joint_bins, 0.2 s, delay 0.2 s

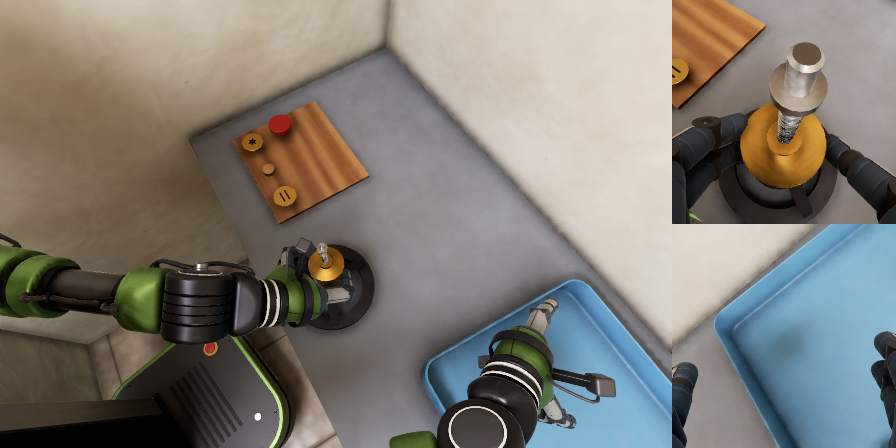R joints 24 8 90 44 -48 85, 655 -433 972, 57 -36 -74, -69 -69 -21, 126, tips 0 -75 146, 12 74 147, -12 74 147. L joints -50 5 91 -21 -45 152, 516 -112 941, 62 23 -74, 34 -94 -1, 52, tips 0 35 145, 12 -34 146, -12 -35 146. Torso joints 734. Base. Camera 428 -285 1522, 24 34 -91, 75 -66 -5

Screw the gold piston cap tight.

128 128 128 128 128 128 255 128 128 128 128 128 128 128 128 128 151 126 130 204 98 32 74 128 134 130 128 123 129 128 123 129 128 128 128 128
